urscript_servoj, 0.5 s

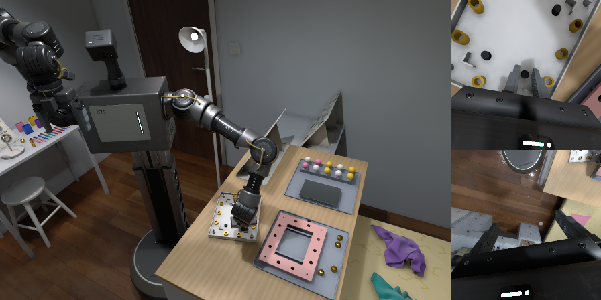R joints 163 4 -121 98 -52 69 -172, 384 -50 671, 0 0 -100, 0 100 0, 110. L joints 62 58 -114 90 -65 2 126, 256 473 28, -48 -4 -88, -8 100 0, 24. Torso joints 844. Base. Camera 1132 460 1100, -81 -4 -59, 0 100 -6
servoj([2.8534, 0.0734, -2.1072, 1.7109, -0.9108, 1.2086, -3.0086]) # right
rq_move(0) # right
servoj([1.0891, 1.0154, -1.9954, 1.5767, -1.1423, 0.0369, 2.2002]) # left
rq_move(199) # left
set_torso([0.844])
set_base([0.000, 0.000, 0.0000])

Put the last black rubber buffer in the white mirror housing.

servoj([2.8540, 0.0738, -2.1061, 1.7119, -0.9109, 1.2083, -3.0074]) # right
servoj([1.1543, 1.0788, -1.9771, 1.6719, -1.2184, 0.0314, 2.2177]) # left
set_base([0.000, 0.000, -0.0001])
